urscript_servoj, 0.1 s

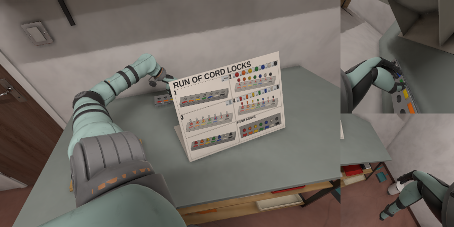R joints 108 83 -68 133 -128 100 -134, 428 -185 279, 0 0 -100, 100 0 0, 81, tips 13 -10 103, 18 89 104, 3 90 105. L joints -20 75 33 82 122 -74 -20, 360 631 77, 0 1 -100, -97 25 0, 20, tips 12 -24 104, 20 -56 105, 6 -56 105. Torso joints 226. Base. Head 62 39. Camera 107 77 515, 26 68 -68, 88 -46 -13
servoj([1.8767, 1.4461, -1.1946, 2.3131, -2.2270, 1.7450, -2.3439]) # right
rq_move(0) # right
set_thumb([0.013, -0.010, 0.103]) # right
set_index([0.018, 0.089, 0.104]) # right
set_middle([0.003, 0.090, 0.105]) # right
servoj([-0.3568, 1.3177, 0.5746, 1.4328, 2.1297, -1.2946, -0.3509]) # left
rq_move(193) # left
set_thumb([0.012, -0.024, 0.104]) # left
set_index([0.020, -0.056, 0.105]) # left
set_middle([0.006, -0.056, 0.105]) # left
set_torso([0.226])
set_base([0.000, 0.000, 0.0000])
set_head([1.0906, 0.6875])

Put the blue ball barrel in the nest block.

servoj([1.8758, 1.4445, -1.1959, 2.3121, -2.2292, 1.7445, -2.3435]) # right
servoj([-0.4664, 1.2695, 0.6862, 1.4969, 2.1752, -1.3570, -0.3816]) # left
set_thumb([0.012, -0.023, 0.105]) # left
set_base([0.000, 0.000, 0.0004])
set_head([1.0890, 0.6871])
